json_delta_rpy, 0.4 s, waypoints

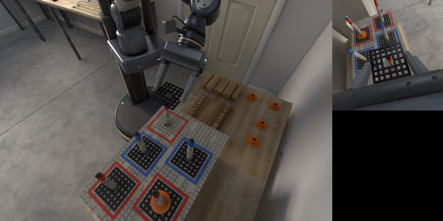R 582 -80 302, 29 -65 -70, -92 -39 -1, 78. Base. Camera 849 -227 609, -56 27 -79, 50 86 -6

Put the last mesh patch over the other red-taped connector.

{"arm": {"position": {"x": 6.8, "y": -15.4, "z": -16.4}, "rotation": {"roll": -0.1, "pitch": -0.2, "yaw": 0.1}, "grip": 0.65}, "base": {"forward": -0.2, "left": 0.0, "turn_left": 0.0}}
